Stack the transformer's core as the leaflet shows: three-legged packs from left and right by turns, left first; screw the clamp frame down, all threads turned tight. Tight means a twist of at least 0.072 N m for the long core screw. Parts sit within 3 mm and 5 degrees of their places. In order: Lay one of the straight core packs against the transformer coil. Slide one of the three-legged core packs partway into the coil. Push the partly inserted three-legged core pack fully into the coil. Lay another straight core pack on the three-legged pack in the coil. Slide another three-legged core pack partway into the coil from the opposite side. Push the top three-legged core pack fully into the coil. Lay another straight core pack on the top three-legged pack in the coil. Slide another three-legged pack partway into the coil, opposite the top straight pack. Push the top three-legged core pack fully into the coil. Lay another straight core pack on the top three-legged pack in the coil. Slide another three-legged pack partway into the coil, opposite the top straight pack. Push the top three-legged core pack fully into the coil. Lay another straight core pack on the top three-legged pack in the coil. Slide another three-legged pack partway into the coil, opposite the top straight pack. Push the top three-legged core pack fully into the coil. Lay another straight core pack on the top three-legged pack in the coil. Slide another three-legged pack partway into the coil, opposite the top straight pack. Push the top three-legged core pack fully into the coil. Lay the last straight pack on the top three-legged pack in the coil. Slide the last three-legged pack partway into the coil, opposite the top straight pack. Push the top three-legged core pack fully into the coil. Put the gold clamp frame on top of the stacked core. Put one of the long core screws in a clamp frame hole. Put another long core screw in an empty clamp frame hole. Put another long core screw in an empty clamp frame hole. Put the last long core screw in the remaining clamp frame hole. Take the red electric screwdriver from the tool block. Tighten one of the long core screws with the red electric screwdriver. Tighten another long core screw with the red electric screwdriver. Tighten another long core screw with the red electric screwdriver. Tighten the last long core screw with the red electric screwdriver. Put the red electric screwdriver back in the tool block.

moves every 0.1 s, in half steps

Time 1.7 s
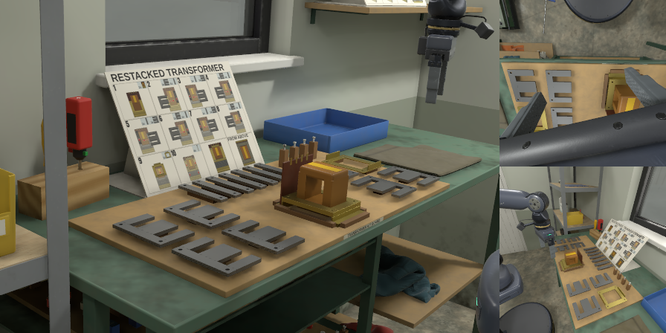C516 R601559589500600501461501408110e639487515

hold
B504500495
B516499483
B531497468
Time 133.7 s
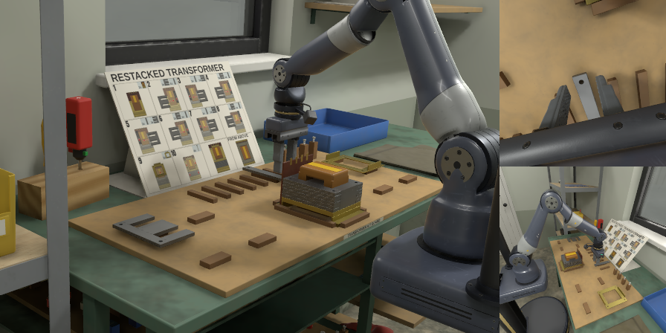C516 R529614631500600500435500424038e573505580

R504510502
R504522502
R504524502
R503520500
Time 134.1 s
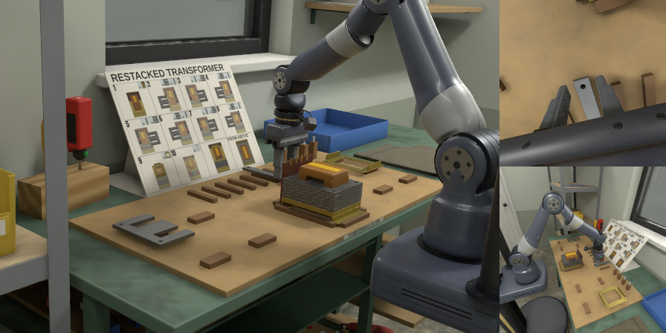C516 R529619632500600500435500424038e572506582

R502514499
R502508499
hold
hold
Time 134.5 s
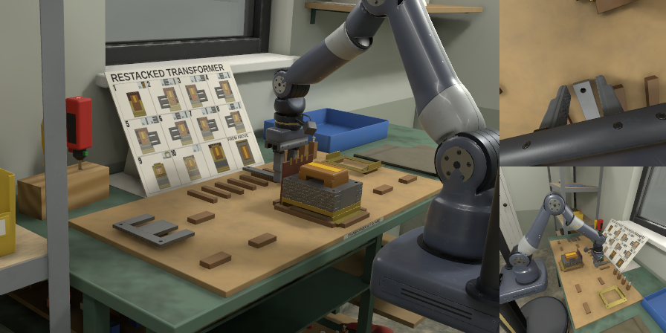C516 R529620631500600500435500424038e571507583

R502498499500500500462
hold
hold
hold
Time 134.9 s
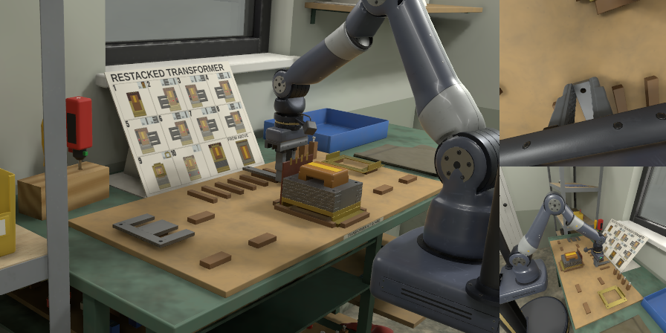C516 R529620631500600500435500424022e571507583

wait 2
R501496502
R501486502
R502476499
R502472499
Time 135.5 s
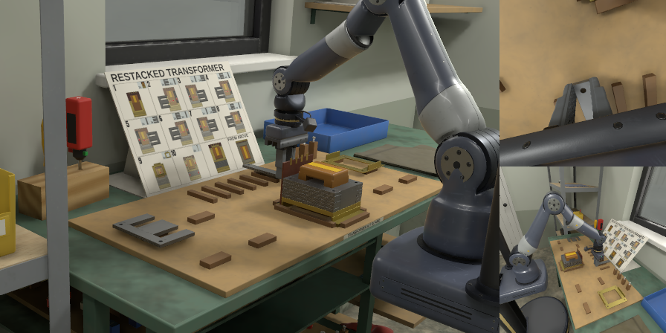C516 R529618632500600500435500424021e572506582

R502476499
R500486500
hold
R502498499
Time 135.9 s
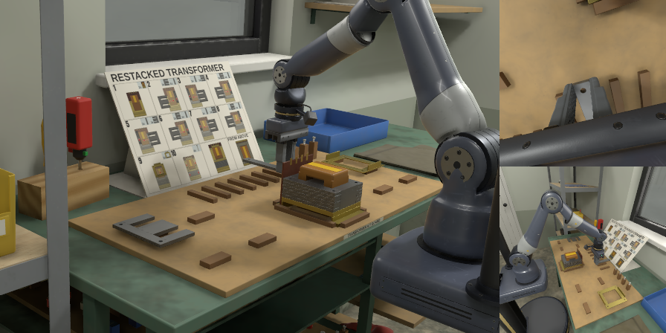C516 R529615632500600500435500424021e573505581

hold
R506496498
R528490487
R556482473
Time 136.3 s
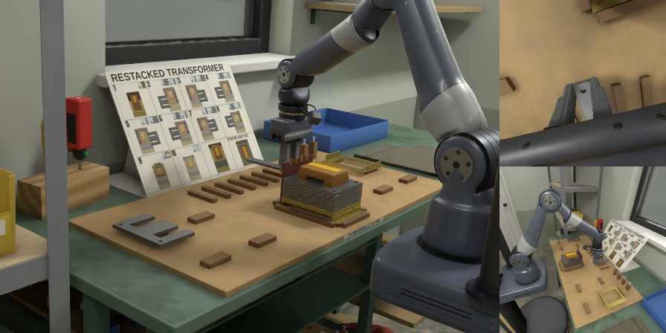C516 R533614630500600500435500424021e575503579

R577476458
R585474449
R589474441
R585474436
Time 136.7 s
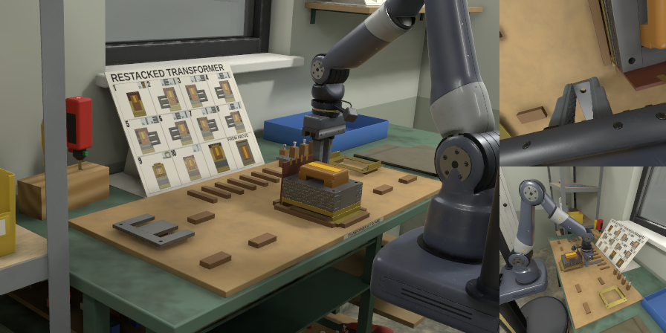C516 R551609618500600500435500424021e587495569

R581476432
R577476427500502500500
R573474422
R565472419
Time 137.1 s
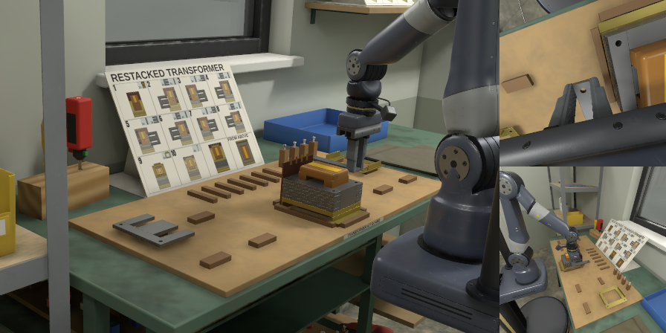C516 R568603601499600501434500425021e601488552

R541474415
R515482419499498498500
R486498444
R467512473500498500500
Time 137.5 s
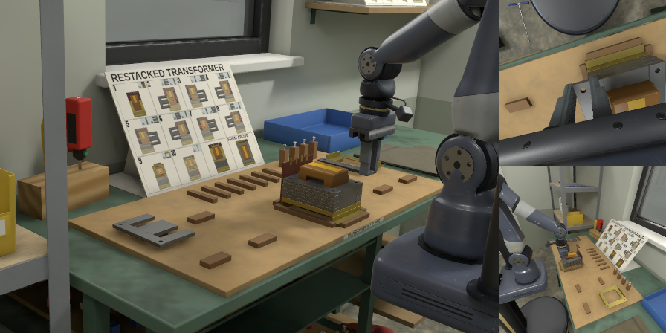C516 R569601587500600501435501424021e611487538

R472512492
R490504498
hold
hold
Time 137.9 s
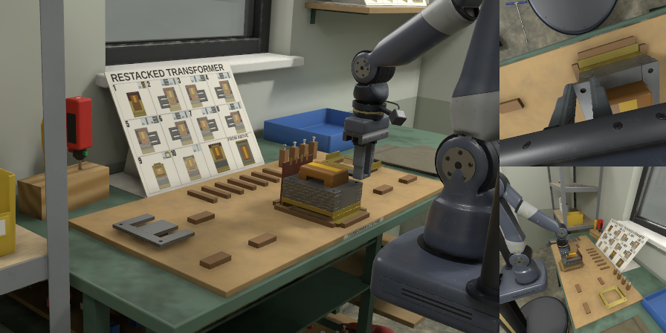C516 R567602586500600500435500424021e609487540

hold
hold
R500500503
R498500504
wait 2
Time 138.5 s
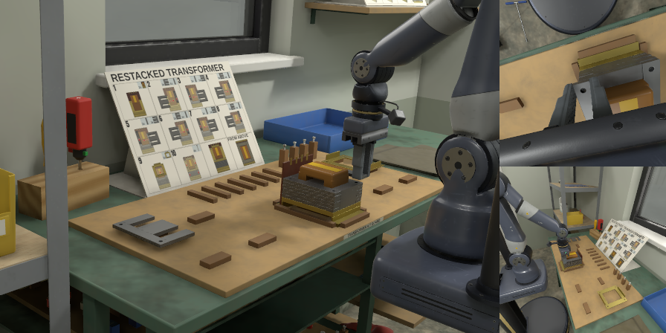C516 R566603587500600500435500424021e609487540

hold
R494504500
R492510499
R492510499
R494506500
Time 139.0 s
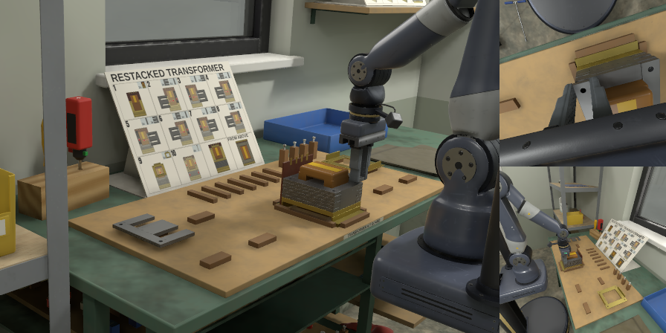C516 R565604586500600500435500424021e607487542

R497504500
R498502501
hold
R500500503498500501510
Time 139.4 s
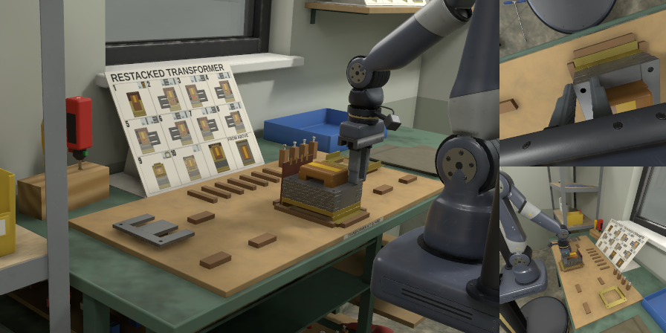C516 R564605586500600500435500424021e606487543

R500500503500500500509
R500500500500500500500
hold
hold
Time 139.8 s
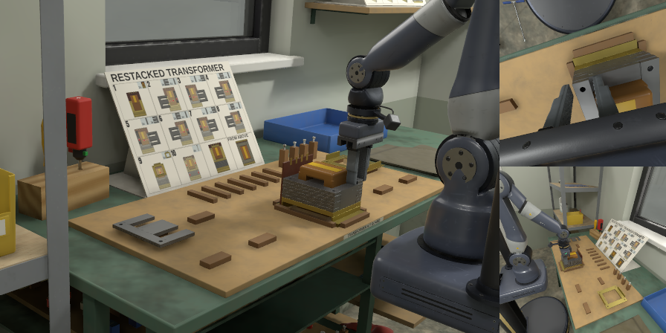C516 R564605586500600500435500424030e606487543

hold
hold
R502478487500504500500
R500454469500508500500
R489446444500518500500
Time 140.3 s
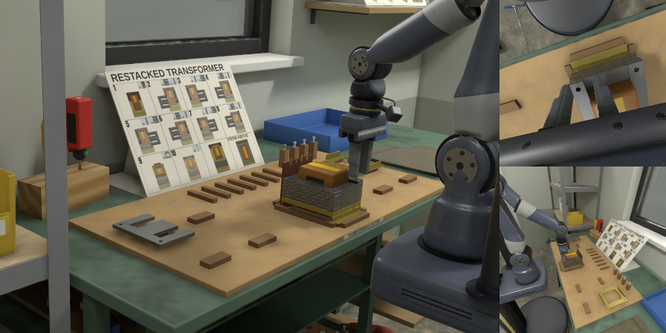C516 R564599582500600500432500427030e611487538

R475448427500528500500
R453466429499534498500
R433484439499538498525
R419502451497538500500
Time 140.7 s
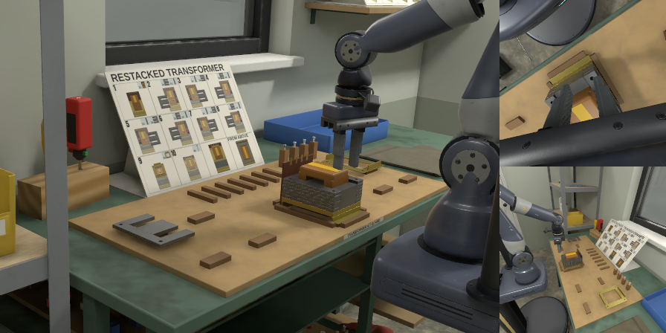C516 R552592567500600501415501448035e617488536

R413512459498538501500
R408518465498538501500
R403520466498540501500
R400524469498540501500
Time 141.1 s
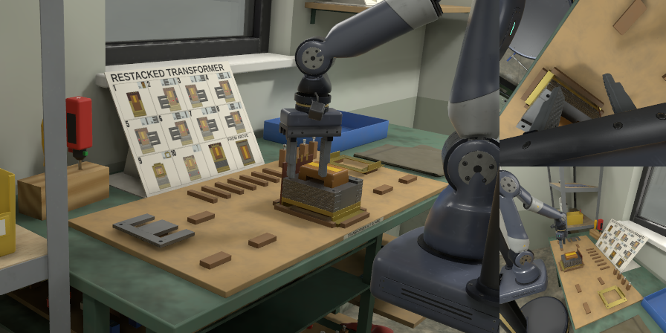C516 R531596559500600501403501475055e600488542

R402524470498538501500
R402526470498538501500
R403526472500538500500
R401526473500540500500
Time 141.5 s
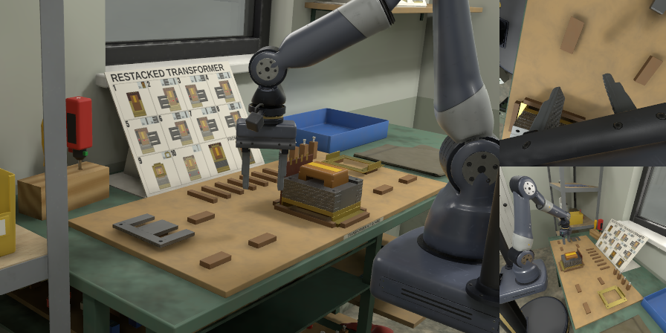C516 R509602552501600500400501504055e580492544

R400526472500540503500
R403526472500538503500
R402526470498538501500
R402526470498538501500
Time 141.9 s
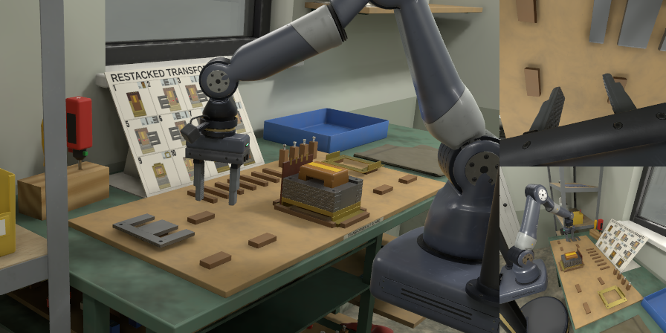C516 R487607546501600500406501533055e560501543

R403526472501538502500
R403526472501538502500
R407524474498538501500
R424520478498532501500
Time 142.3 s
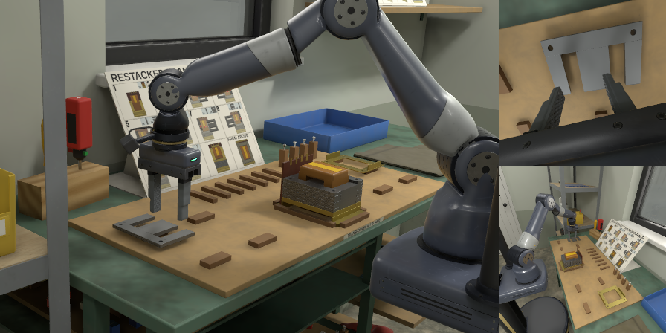C516 R467613540501600500419501558055e544514540

R442516484501524502500
R468508490501512502500
hold
hold
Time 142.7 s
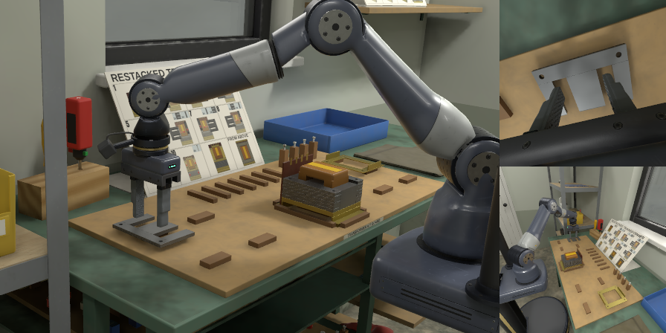C516 R461614538501600500424500565055e538521539

hold
hold
hold
R503496500
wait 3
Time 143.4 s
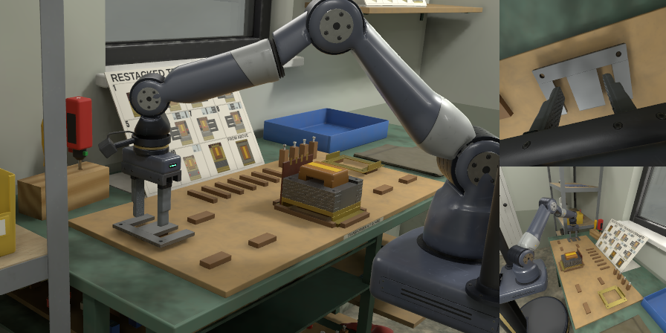C516 R461614538500600500424500564055e538521539

R501508502
R500518500
R500522500
R501520502
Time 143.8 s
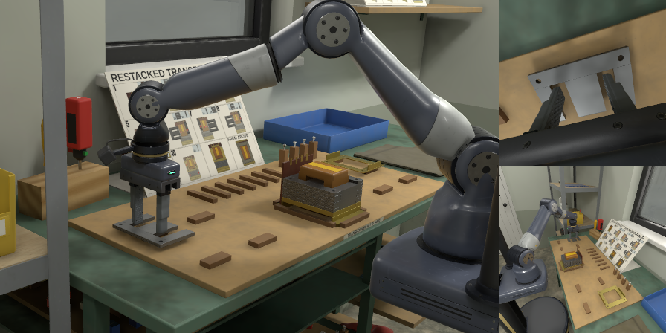C516 R460618538500600500424500564055e537522539

R504514502
R503508500
hold
hold
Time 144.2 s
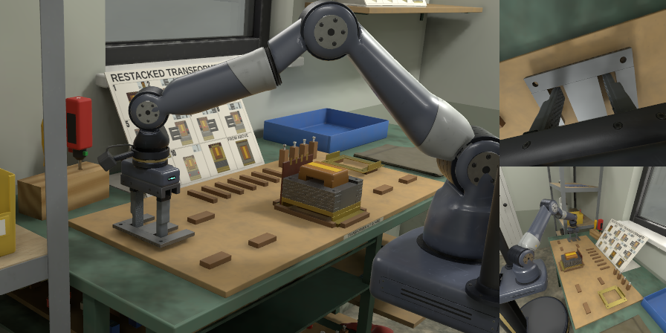C516 R460620538500600500424500564055e536523539

R503498500498502501460
R503498500498502501460
R501498502500500500460
R501498502500500500460
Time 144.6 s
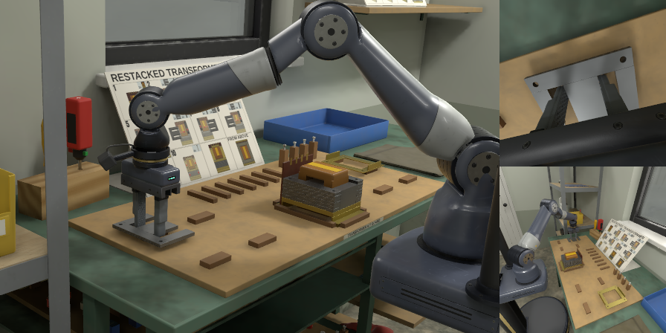C516 R460620538500600500424500565044e536523539

R503496500500500500490
R503486500500500500490
R503474500500500500490
R503468500
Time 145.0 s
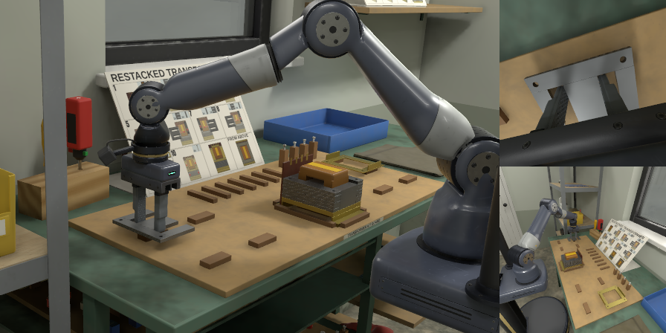C516 R460617538500600500424500565044e537522539

R503472500
R503482500
hold
hold
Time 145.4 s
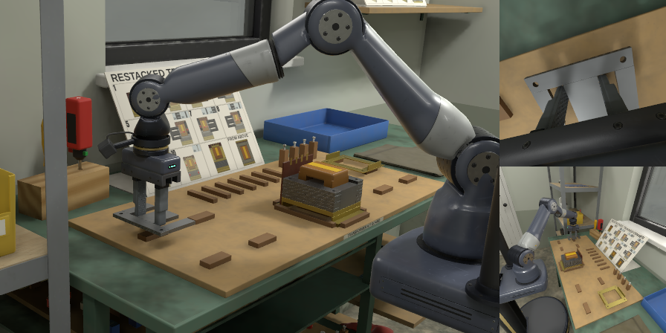C516 R460615538500600500424500565044e538521539

R529488510
R558482519
R582476525
R594476531
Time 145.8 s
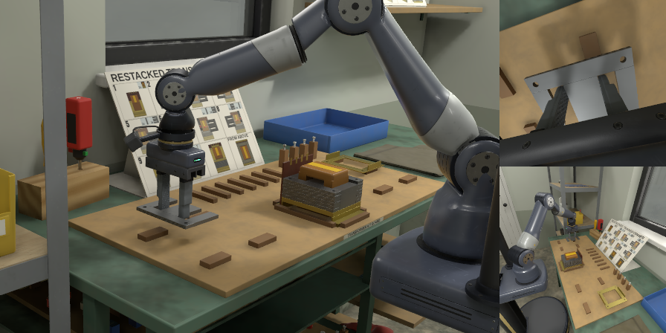C516 R474611542500600500424500565044e546513541

R598474532
R600476531
R600476531
R600476531
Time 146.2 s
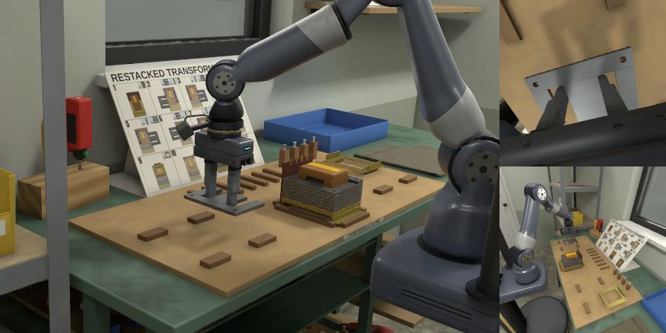C516 R495607549500600500424500565044e562500543

R598478530
R598480530
R598480532
R596480536
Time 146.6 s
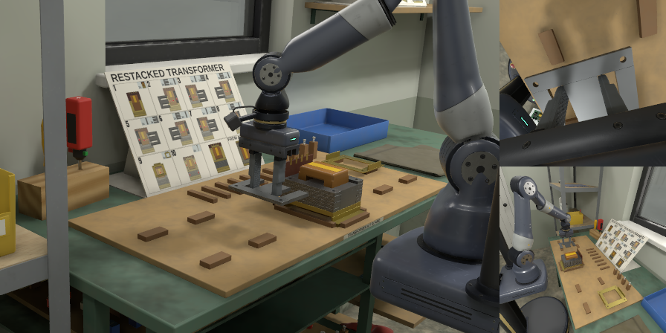C516 R517603556500600500424500565044e579492545

R590486547
R579494556
R554506554
R527512545
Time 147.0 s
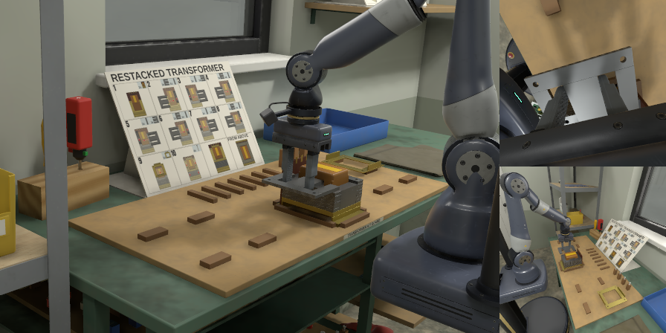C516 R531603567500600499424500565044e591489546

R509508526
hold
R501498502
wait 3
R500498500
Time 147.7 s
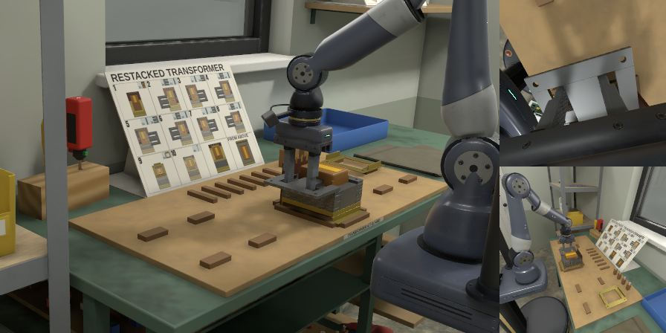C516 R532604569500600500424500565044e590489547

hold
hold
hold
R501500504
R501502507
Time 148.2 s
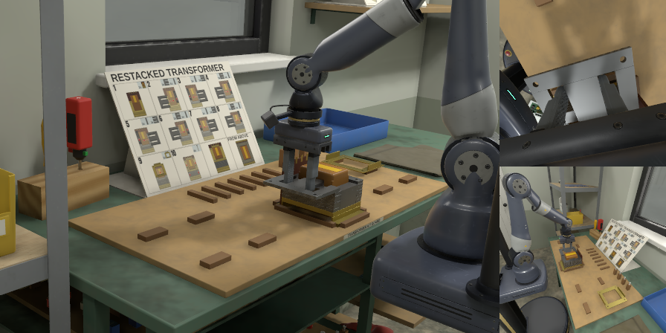C516 R531605570500600500424500565044e590489547

R502500506
R505498506
R508496506
R509496511
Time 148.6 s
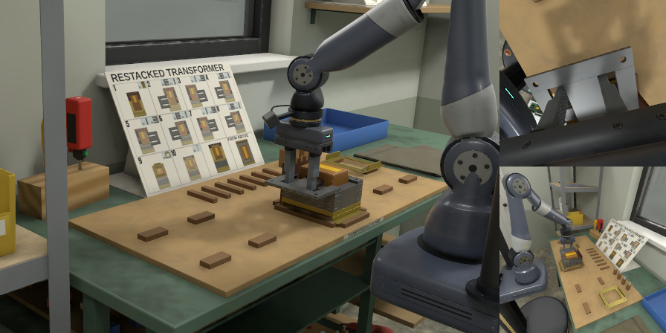C516 R532605571500600500424500565044e590489547

R514498517
R522498523
R525496526
R522496526
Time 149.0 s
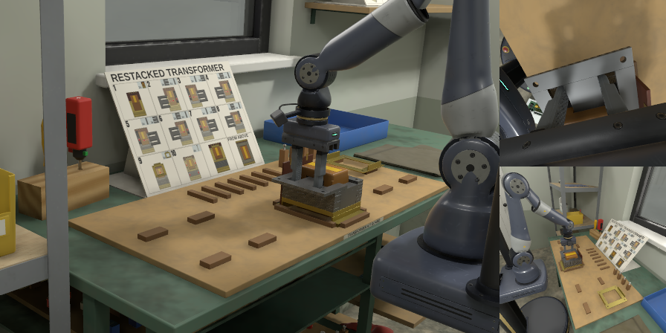C516 R537605576500600500424500565044e592489548

R517498520
R513498512
R508498506
R503500503
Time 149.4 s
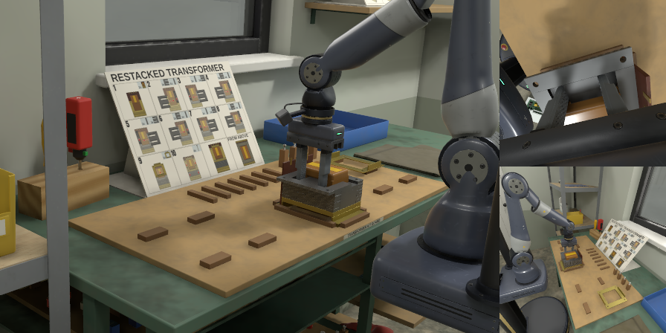C516 R539605578500600500424500565044e593489549

hold
hold
R501502502500500500510
hold
hold
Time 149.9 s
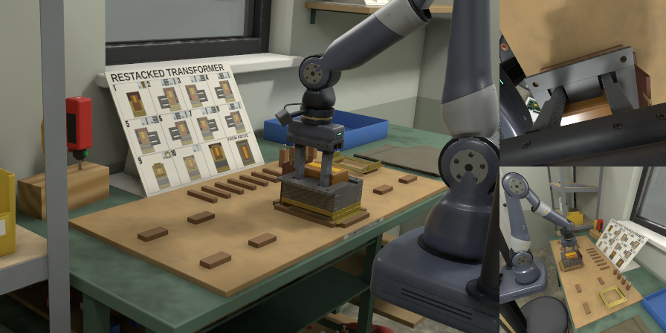C516 R539605578500600500424500565054e593489549

hold
R501498502
R501484502
R499472498500498500500
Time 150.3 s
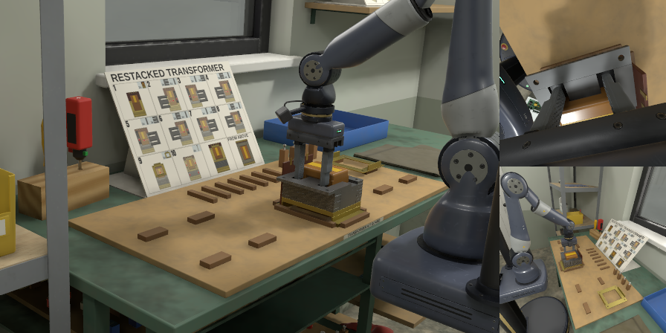C516 R539603579500600500424500565054e594489548

R486476483
R473486468
R467496457
R465508456
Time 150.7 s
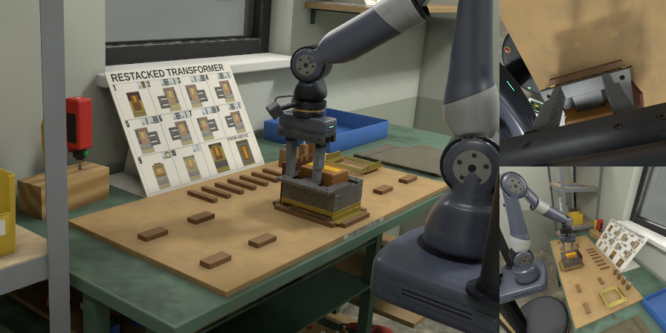C516 R533601571500600500423500564054e594489546

R475534471
R491558489
R503568500
R505564503
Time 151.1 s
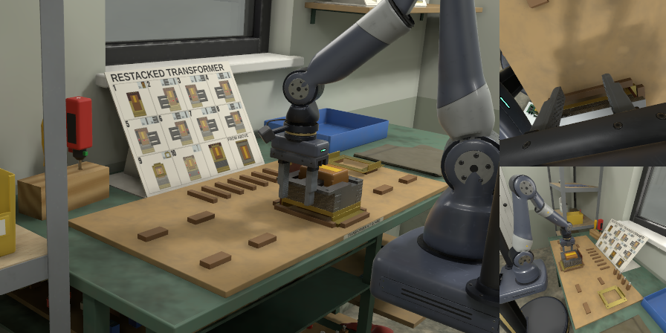C516 R531614569501600500423501564054e584491549

R508540509
R513512515
R518500519503500500500
R520498520506500498500
